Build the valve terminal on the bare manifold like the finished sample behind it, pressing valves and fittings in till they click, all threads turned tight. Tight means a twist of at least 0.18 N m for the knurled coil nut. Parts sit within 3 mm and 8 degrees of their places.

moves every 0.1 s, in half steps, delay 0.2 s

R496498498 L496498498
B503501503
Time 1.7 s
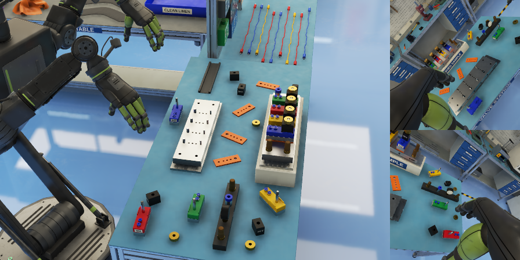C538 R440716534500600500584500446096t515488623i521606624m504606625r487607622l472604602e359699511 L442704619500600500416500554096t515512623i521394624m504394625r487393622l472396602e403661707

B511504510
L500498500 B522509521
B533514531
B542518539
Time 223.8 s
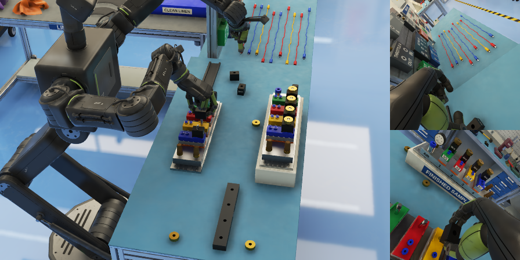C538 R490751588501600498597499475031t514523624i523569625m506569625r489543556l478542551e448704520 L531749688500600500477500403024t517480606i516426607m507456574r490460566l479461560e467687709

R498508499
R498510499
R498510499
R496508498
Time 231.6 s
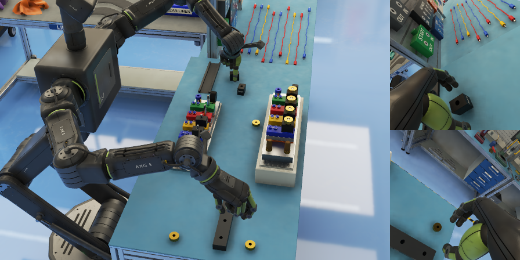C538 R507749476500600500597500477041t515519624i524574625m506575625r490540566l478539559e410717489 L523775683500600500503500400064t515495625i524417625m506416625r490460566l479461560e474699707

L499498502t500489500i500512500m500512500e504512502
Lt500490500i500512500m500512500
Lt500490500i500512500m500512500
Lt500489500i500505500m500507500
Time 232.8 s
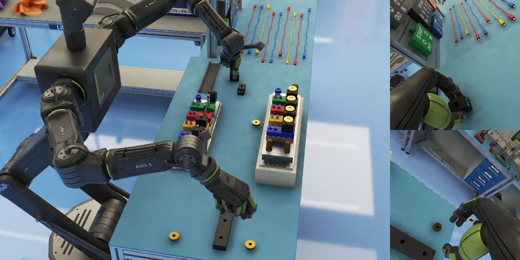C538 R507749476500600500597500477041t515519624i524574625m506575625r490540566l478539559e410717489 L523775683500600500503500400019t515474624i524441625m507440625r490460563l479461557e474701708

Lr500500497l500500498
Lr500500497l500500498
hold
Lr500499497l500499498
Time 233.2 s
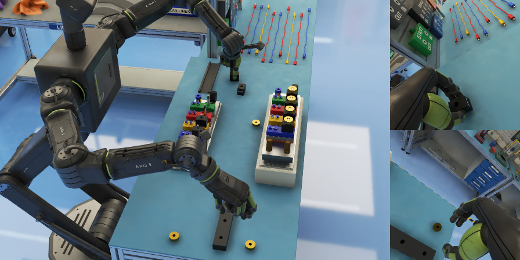C538 R507749476500600500597500477041t515519624i524574625m506575625r490540566l478539559e410717489 L523775683500600500503500400019t515475624i524441626m507440625r490460560l479460555e474701708

hold
hold
Lr499499499l500499498
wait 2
Lr500498499
hold
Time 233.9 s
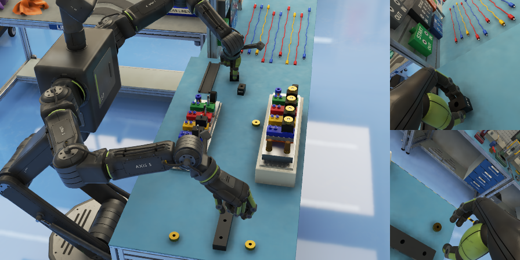C538 R507749476500600500597500477041t515519624i524574625m506575625r490540566l478539559e410717489 L523775683500600500503500400019t515475624i524441626m507440625r490457556l478458551e474701708

hold
L497484501
L496470496
L488456479500502500500
L479448456500504500500
L471444432500506500500
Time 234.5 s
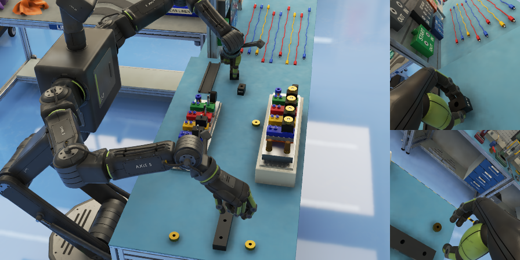C538 R507749476500600500597500477041t515519624i524574625m506575625r490540566l478539559e410717489 L522771682500600500502500400019t515475624i524441626m507440625r490457556l478458551e473698707

L463446413500508500500e509464451
L458448404500510500500e510462440
L457452403499510502500e505456431
L457458403499510502500e499450421
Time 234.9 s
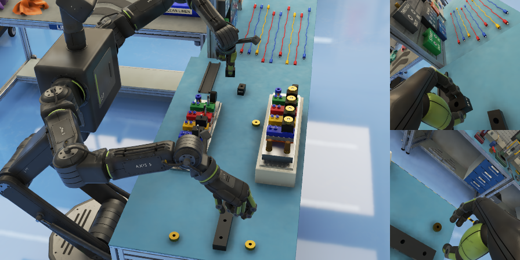C538 R507749476500600500597500477041t515519624i524574625m506575625r490540566l478539559e410717489 L516759666500600500497500400019t515475624i524441626m507440625r490457556l478458551e475691698

L457460403500510500500e491442411
L456462400500510500500e484446405
L457466398499510502500e478454404
L457472398499510502500e483472409
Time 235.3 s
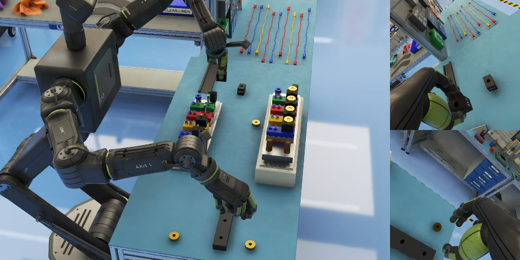C538 R507749476500600500597500477041t515519624i524574625m506575625r490540566l478539559e410717489 L507750643500600500489500401019t515475624i524441626m507440625r490457556l478458551e473679679

L458478404498510499500e489488419
L467492430498508499500e494498439
L479502461499506502500
L492504485
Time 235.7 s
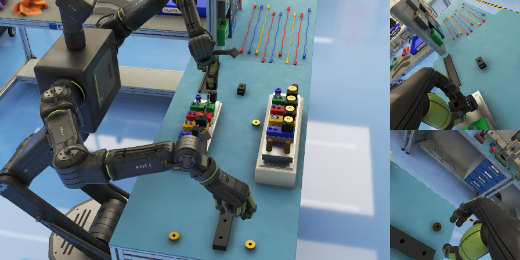C538 R507749475500600500597500477041t515519624i524574625m506575625r490540566l478539559e410717489 L498745621500600500481500402019t515475624i524441626m507440625r490457556l478458551e470675662

L497502496
L499500502
hold
hold
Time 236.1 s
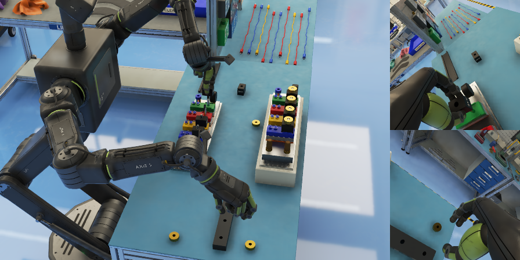C538 R507749476500600500597500477041t515519624i524574625m506575625r490540566l478539559e410717489 L496746617499600500480500402019t515475624i524441626m507440625r490457556l478458551e470676660

hold
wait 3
L497498505498496499500
L496500507499492497500
L497504505501492498500
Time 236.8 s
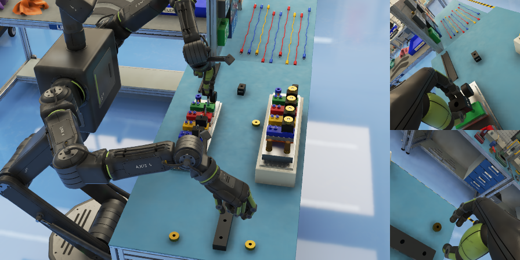C538 R507749476500600500597500477041t515519624i524574625m506575625r490540566l478539559e410717489 L496746617499600500481500402019t515475624i524441626m507440625r490457556l478458551e470676660

L498508504501494498500
L498510504
L498510504
L498510504
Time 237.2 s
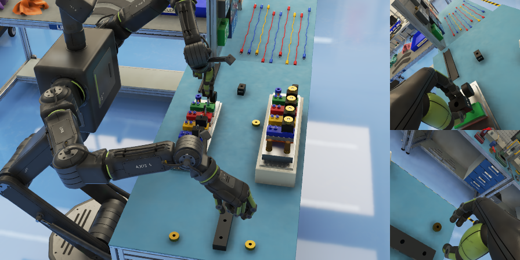C538 R507749476500600500597500477041t515519624i524574625m506575625r490540566l478539559e410717489 L496748618501600500485500401019t515475624i524441626m507440625r490457556l478458551e471676659

L498510504
L499510502
L499508502
L496508503
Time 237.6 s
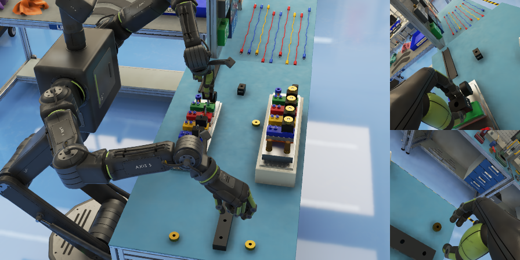C538 R507749476500600500597500477041t515519624i524574625m506575625r490540566l478539559e410717489 L496750618501600500485500401019t515475624i524441626m507440625r490457556l478458551e471678659

L496510503
L498510504
L499510502
L499510502
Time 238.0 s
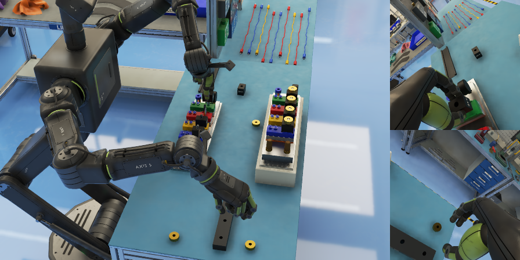C538 R507749476500600500597500477041t515519624i524574625m506575625r490540566l478539559e410717489 L496753618501600500485501401019t515475624i524441626m507440625r490457556l478458551e472679659

L498508504
L496508503
L496508503
L499510502
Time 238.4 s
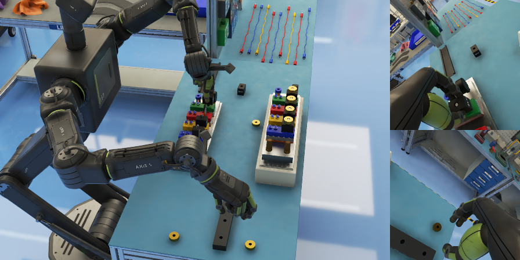C538 R507749476500600500597500477041t515519624i524574625m506575625r490540566l478539559e410717489 L496755618501600500485501401019t515475624i524441626m507440625r490457556l478458551e473680658

L499510502
L497508501
L496508503
L498510504
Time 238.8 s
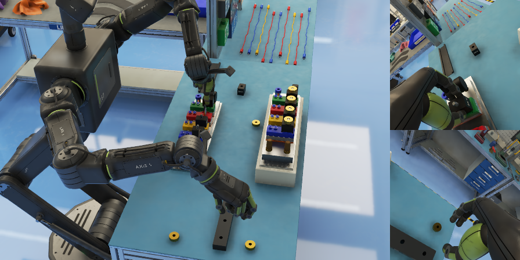C538 R507749476500600500597500477041t515519624i524574625m506575625r490540566l478539559e410717489 L496758618501600501485501401019t515475625i524441626m507440625r490457556l478458551e474681658

L498510504499502502500
L498498504500500500500
L499496502500500500500
hold
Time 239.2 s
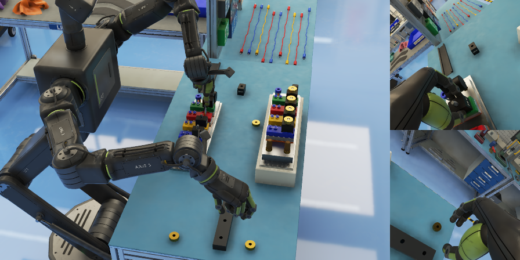C538 R507749476500600500597500477041t515519624i524574625m506575625r490540566l478539559e410717489 L496758618501600500485501401019t515475625i524441626m507440625r490457556l478458551e474681658

hold
L496498503
hold
Lt501487497i499506498m499506497
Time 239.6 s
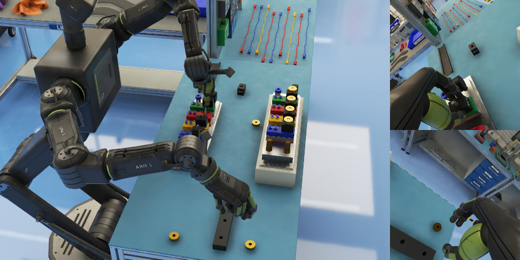C538 R507749476500600500597500477041t515519624i524574625m506575625r490540566l478539559e410717489 L496758617501600501485501401019t515475625i524441626m507440625r490457556l478458551e474681658

Lt500496499i500502499m500502499
Lt500501500i500499500m500499500
Lt500503500i500497500m500497500
Lt500505500i500494500m500493500
Lt500507500i499487500m500489500r500501502l500501501
Lt500504500i500490500m500492500r500502506l500502505
Lt500498500i500494500r500502504l500502504
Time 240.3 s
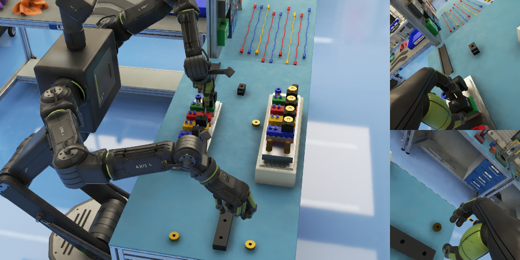C538 R507749476500600500597500477041t515519624i524574625m506575625r490540566l478539559e410717489 L496758618501600500485501401031t515480625i524435626m507433625r490457556l478458551e474681658

Lr500502507l501501506
Lt500496500
Lr500501505l501500504
Li500501500r500500502
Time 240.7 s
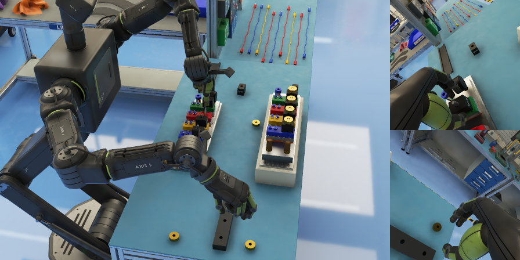C538 R507749476500600500597500477041t515519624i524574625m506575625r490540566l478539559e410717489 L496758618501600500485501401035t515478625i524428626m507429625r490460563l479461557e474681658

Lr500500502
Lm499500500r500500501
L499494502t500506500i500493500m499493500
L499470502t500509500i500490500m500491500
L498450504
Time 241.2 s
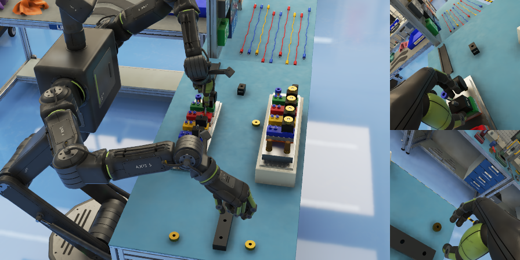C538 R507749476500600500597500477041t515519624i524574625m506575625r490540566l478539559e410717489 L496758618501600501485501401035t515478625i524428626m506428625r490460566l479461559e474681658

L501456507m500496500
L510472516
L526488537499504502500
L544500560499508502500
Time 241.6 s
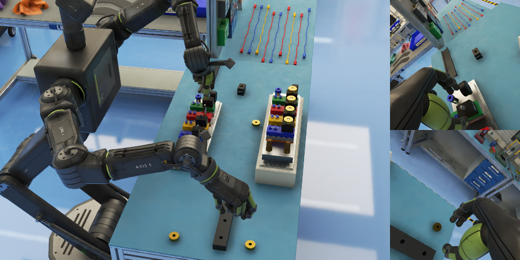C538 R507749476500600500597500477041t515519624i524574625m506575625r490540566l478539559e410717489 L497749619501600500485500401051t515486625i524420626m506420625r490460566l479461559e472678660

L559518578500510500500
L567532586500510500500e512518562
L569540590500510500500e512522562
L567544589500512500500e511526559
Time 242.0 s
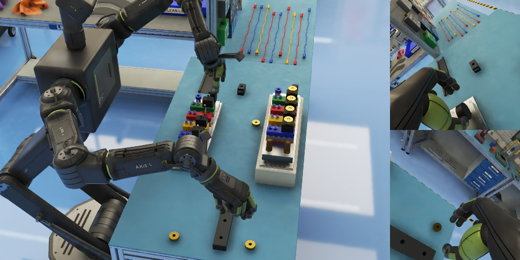C538 R507749476500600500597500478041t515519624i524574625m506575625r490540566l478539559e410717489 L509753634500600500478500402052t515486625i524420626m506420625r490460566l479461559e474680674

L563544585500510500500
L557542575500510500500e515542552
L546534561500508500500e515546547
L533526545500506500500e511542537
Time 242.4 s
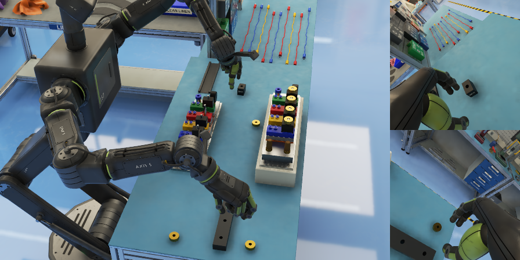C538 R507749476500600500597500477041t515519624i524574625m506575625r490540566l478539559e410717489 L523763652499600500470499404052t515486625i524420626m506420625r490460566l479461559e477687686

L517514524e505524518
Le503508504
hold
hold
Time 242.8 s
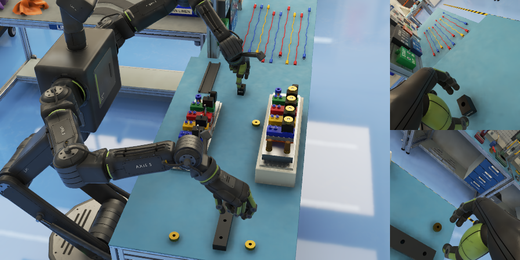C538 R507749476500600500597500477041t515519624i524574625m506575625r490540566l478539559e410717489 L528767659499600500468499405052t515486625i524420626m506420625r490460566l479461559e478693692

hold
L499500502
L498512504499498497500
L499526506499496497500t500493500i500507500m500506500
L499534506t500487500i500513500m500512500e511528501
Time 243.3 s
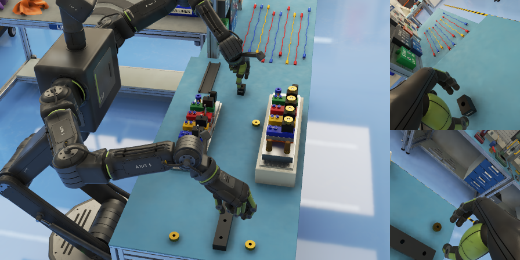C538 R507749476500600500597500477041t515519624i524574625m506575625r490540566l478539559e410717489 L528767659499600500468500405052t515486625i524420626m506420625r490460566l479461559e478693691

L500532504500498500500t500487500m500512500e512536504
L499518502t500495500i500502500m500505500e507524504
Lt500496499i499503499m500501499r500500499
Lt501489497i499506498m500503498r500500497l500500498
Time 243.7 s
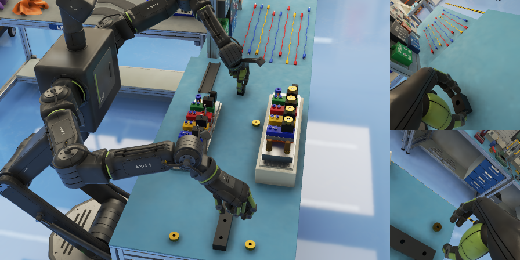C538 R507749476500600500597500477041t515519624i524574625m506575625r490540566l478539559e410717489 L528774659500600500470500405033t515478625i524430626m506430626r490460566l479461559e480699692

Lt501484495i499509497m500506497
Li499508498r500500497l501500497
Lt501483496i499510498m500508498r500500497
Lr500500497l501499498
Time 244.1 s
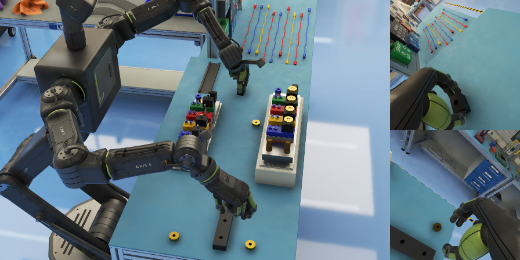C538 R507749476500600500597500477041t515519624i524574625m506575625r490540566l478539559e410717489 L528775659500600500470500404031t515476624i524430625m506430625r490460564l479460557e480699692

Lr500500497l500500498
L499496502t502483496r500500497l500500498
L497480501
L496462496501504498500r500499497l500499498
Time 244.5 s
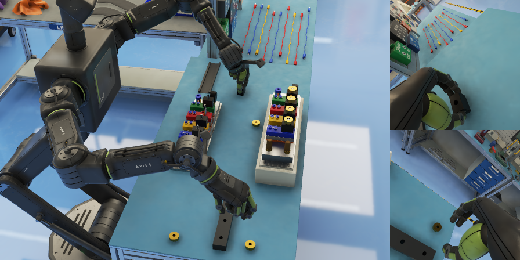C538 R507749476500600500597500477041t515519624i524574625m506575625r490540566l478539559e410717489 L528774659500600500470500405031t515476624i524431625m507430625r490460560l479460555e480699692

L485446481501516498500
L475438465500528500500
L466436452499538502500r499499499l500499498
L459440442499546502500
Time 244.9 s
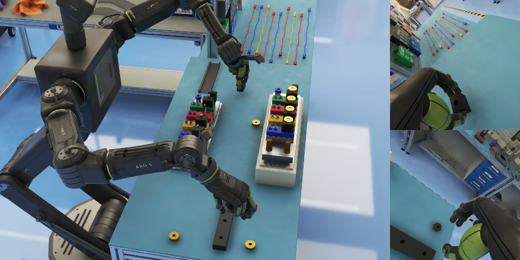C538 R507749476500600500597500477041t515519624i524574625m506575625r490540566l478539559e410717489 L526766656501600500462500407031t515476624i524430625m507430625r490459557l479459552e478693693

L457446434500550500500e485462490
L456450431500552500500r500498499e485464486
L454454430499552502500e486470488
L451458431499552502500
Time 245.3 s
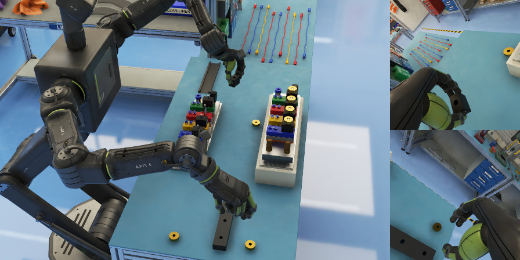C538 R507749476500600500597500477041t515519624i524574625m506575625r490540566l478539559e410717489 L518753642501600500433501426031t515476624i524431625m507430625r490459557l478458551e474685692

L452462430500554500500
L452466430500556500500
L452470430499556502500
L452476430499554502500e496488480
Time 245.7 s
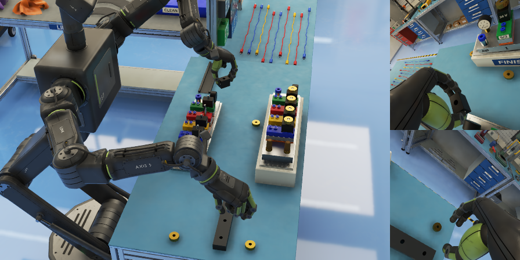C538 R507749476500600500597500477041t515519624i524574625m506575625r490540566l478539559e410717489 L508745626501600500409501459031t515476624i524431625m507430625r490457556l478458551e472681689

L452484430499554502500e500490478
L452492430500554500500e505498476
L462506446500542500500e510508480
L473518464499530502500e510512485
